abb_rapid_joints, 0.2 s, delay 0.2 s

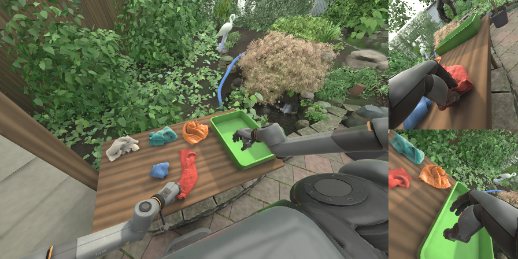R joints 45 108 -97 123 1 -18 100, 440 -399 174, 0 0 -100, 100 0 0, 45, tips 16 16 124, 26 77 125, 6 78 125, -15 78 121. L joints 27 49 -92 106 -39 -26 85, 353 -14 36, 17 -20 -97, -58 77 -26, 4, tips 16 -34 124, 24 -54 126, 6 -54 126, -13 -48 121. Torso joints 771. Base. Camera 125 -27 745, 64 -23 -73, -33 -94 0
T_ROB_R: MoveAbsJ [45.1,108.3,-96.9,123.1,0.5,-18.2,99.8], vmax, fine, tool0;
T_ROB_R: g_MoveTo 44.8;
T_ROB_R: Set_thumb [16.4,16.3,123.7];
T_ROB_R: Set_index [26.3,77.4,124.7];
T_ROB_R: Set_middle [5.6,77.8,125.0];
T_ROB_R: Set_ring [-15.3,77.8,121.0];
T_ROB_L: MoveAbsJ [27.4,49.2,-91.7,105.8,-38.5,-25.7,84.9], vmax, fine, tool0;
T_ROB_L: g_MoveTo 3.5;
T_ROB_L: Set_thumb [15.9,-33.7,124.0];
T_ROB_L: Set_index [24.0,-53.5,125.6];
T_ROB_L: Set_middle [5.6,-54.0,125.7];
T_ROB_L: Set_ring [-12.7,-48.5,121.2];
Set_torso [770.8];
Set_base [0.0,0.0,0.0];

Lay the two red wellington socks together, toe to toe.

T_ROB_R: g_MoveTo 45.1;
T_ROB_R: Set_thumb [16.6,16.6,123.7];
T_ROB_R: Set_index [26.2,77.2,124.7];
T_ROB_R: Set_middle [5.6,77.9,124.9];
T_ROB_R: Set_ring [-15.2,77.3,121.0];
T_ROB_L: MoveAbsJ [28.5,51.1,-94.5,107.6,-35.0,-27.3,82.8], vmax, fine, tool0;
T_ROB_L: g_MoveTo 0.0;
T_ROB_L: Set_thumb [18.2,-53.7,117.3];
T_ROB_L: Set_index [23.0,-40.9,120.5];
T_ROB_L: Set_middle [5.6,-47.2,122.3];
T_ROB_L: Set_ring [-12.6,-48.2,120.5];
